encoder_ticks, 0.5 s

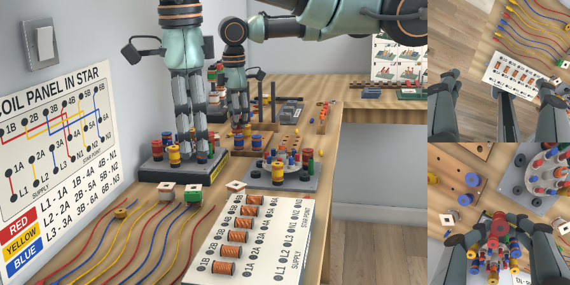R joints 5 28 85 28 -90 -101, 443 -414 925, 1 1 -100, -15 99 1, 20, tips 0 -19 145, 12 19 147, -12 17 146. L joints 39 -14 70 -11 -109 95, 600 129 1081, 0 0 -100, 0 -100 0, 126, tips 0 75 145, 12 -74 147, -12 -74 147. Torso joints 915. Base. Camera 639 792 1288, -10 -94 -32, -99 13 -5
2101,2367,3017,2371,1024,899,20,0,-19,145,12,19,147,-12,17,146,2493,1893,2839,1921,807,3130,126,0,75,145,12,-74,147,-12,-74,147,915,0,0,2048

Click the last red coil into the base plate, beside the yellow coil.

2053,2198,3065,2213,1031,1087,5,0,-6,140,12,8,143,-12,9,143,2493,1893,2838,1921,808,3130,126,0,75,145,12,-74,147,-12,-74,147,915,0,0,2048
